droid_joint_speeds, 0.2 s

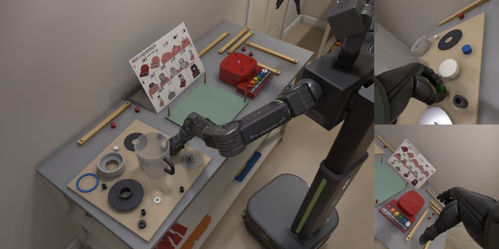R joints 145 52 -109 114 106 -72 41, 449 -153 1286, 0 0 -100, 94 35 0, 81, tips 13 -10 103, 18 89 104, 3 90 105, -11 90 102, -24 88 86. L joints 40 90 -73 107 37 -64 109, 385 548 872, 0 0 -100, -37 -93 0, 19, tips 12 -24 104, 20 -55 105, 6 -56 105, -8 -34 55, -18 -33 50. Torso joints 764. Base. Camera -378 1042 2051, 54 -40 -74, -61 -79 -1

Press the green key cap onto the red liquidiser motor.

[0.00, 0.00, 0.00, 0.00, 0.00, 0.00, 0.00, 0.00, 0.000, 0.000, 0.000, 0.000, 0.000, 0.000, 0.000, 0.000, 0.000, 0.000, 0.000, 0.000, 0.000, 0.000, 0.000, 0.00, 0.00, 0.00, 0.00, 0.00, 0.00, 0.00, 0.96, 0.002, -0.025, -0.003, 0.001, 0.030, -0.002, 0.000, 0.029, -0.002, 0.000, 0.000, 0.000, 0.000, 0.000, 0.000, 0.000, 0.000, 0.000, 0.00]
